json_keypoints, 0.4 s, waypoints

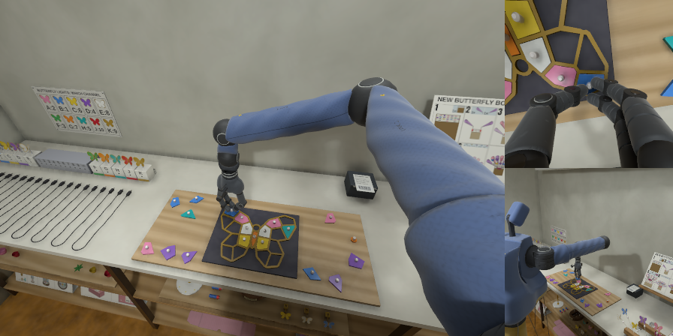R 794 -141 58, 0 0 -100, 68 73 0, 0, tips 0 -13 176, 15 12 178, -15 7 177. Head -17 38. Camera 141 -31 793, 75 -23 -62, -29 -96 0
{"arm": {"points": [794.0, -141.2, 177.6, 787.2, -148.3, 57.5, 801.0, -133.5, 57.6], "thumb": [0.0, -13.0, 176.5], "index": [15.2, 12.3, 178.3], "middle": [-15.2, 7.2, 176.8]}, "head": [-0.298, 0.668]}

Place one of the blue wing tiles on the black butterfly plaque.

{"arm": {"points": [796.0, -141.2, 172.6, 789.0, -148.0, 52.6, 802.9, -133.7, 52.7], "thumb": [0.0, -9.1, 175.0], "index": [15.2, 7.7, 176.7], "middle": [-15.2, 6.9, 176.7]}}
